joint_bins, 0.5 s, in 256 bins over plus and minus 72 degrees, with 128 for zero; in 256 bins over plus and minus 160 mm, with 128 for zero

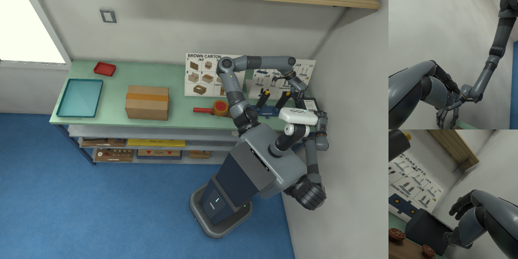R joints 36 16 -46 67 18 18 18, 707 79 903, 61 65 -46, 30 35 89, 39, tips 17 19 123, 26 75 125, 6 75 125, -15 75 121. L joints 68 100 -55 113 162 -56 -64, 486 183 1109, 6 -44 -89, -14 88 -45, 0, tips 16 -41 123, 24 -52 125, 6 -50 124, -13 -51 121. Torso joints 621. Base. Camera -501 -83 2044, 33 38 -86, 83 -55 8

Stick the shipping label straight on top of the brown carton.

138 117 127 109 131 133 125 62 128 132 128 127 120 128 128 122 128 129 122 128 128 128 128 128 128 128 128 0 128 128 128 128 128 128 128 128 128 128 128 128 128 128 128 128
